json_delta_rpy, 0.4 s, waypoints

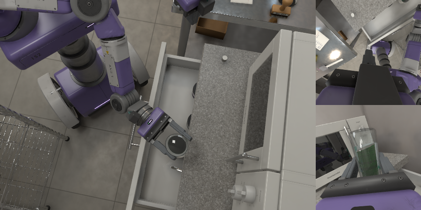R 631 92 231, 96 24 16, 27 -95 -18, 60. L 377 295 371, 0 0 -100, 0 -100 0, 0. Camera 675 -11 1040, -22 14 -97, 56 83 0

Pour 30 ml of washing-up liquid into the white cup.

{"right": {"position": {"x": 0.9, "y": -2.2, "z": 13.1}, "rotation": {"roll": 1.2, "pitch": 0.1, "yaw": 0.0}, "grip": 0.53}, "left": {"rotation": {"roll": 0.0, "pitch": -0.1, "yaw": 0.0}}}
